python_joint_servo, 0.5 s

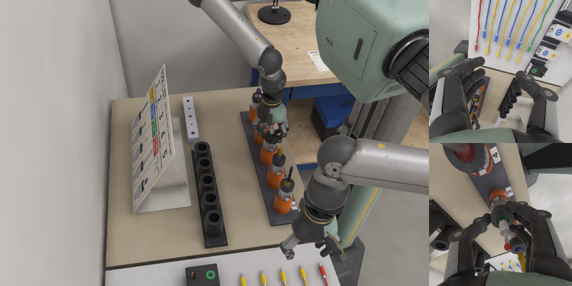R joints 92 17 -119 135 -64 -16 55, 266 -69 999, -7 4 -100, -84 53 8, 36, tips 0 -24 144, 23 17 145, 0 29 147, -23 16 145. L joints 127 71 -128 122 -81 8 -42, 417 385 1135, -1 0 -100, 100 0 -1, 56, tips 0 38 145, 23 -36 146, 0 -36 147, -23 -36 146. Torso joints 905. Base. Camera 760 699 1951, -24 -62 -74, -94 35 1
right.servo_j([1.607, 0.295, -2.081, 2.356, -1.112, -0.275, 0.960])
right.gripper.move(0.036)
right.move_thumb(0.000, -0.024, 0.144)
right.move_index(0.023, 0.017, 0.145)
right.move_middle(0.000, 0.029, 0.147)
right.move_ring(-0.023, 0.016, 0.145)
left.servo_j([2.208, 1.237, -2.243, 2.123, -1.415, 0.138, -0.738])
left.gripper.move(0.056)
left.move_thumb(0.000, 0.038, 0.145)
left.move_index(0.023, -0.036, 0.146)
left.move_middle(0.000, -0.036, 0.147)
left.move_ring(-0.023, -0.036, 0.146)
torso.move(0.905)
base.move(0.000, 0.000, 0.000)

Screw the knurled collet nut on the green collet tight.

right.servo_j([1.576, 0.329, -2.058, 2.384, -1.132, -0.329, 1.453])
right.gripper.move(0.020)
right.move_thumb(0.000, -0.004, 0.136)
right.move_index(0.023, 0.010, 0.142)
right.move_middle(0.000, 0.011, 0.142)
right.move_ring(-0.023, 0.009, 0.143)
left.servo_j([2.211, 1.239, -2.242, 2.124, -1.418, 0.140, -0.739])
left.move_ring(-0.023, -0.037, 0.146)
